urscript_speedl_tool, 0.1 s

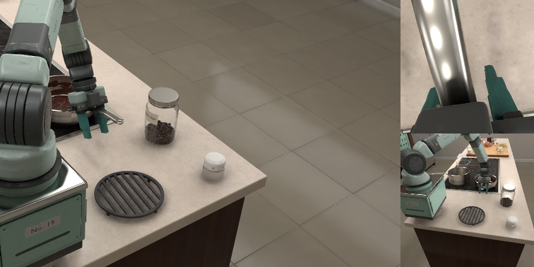R -176 964 1362, 30 88 -36, -76 0 -65, 45. Camera 1003, 7 56 82, 99 -13 0

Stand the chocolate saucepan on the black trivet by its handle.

speedl(in_tool([0.000, -0.001, 0.017, 0.00, 0.00, 0.00]), a=5)
rq_move(133)
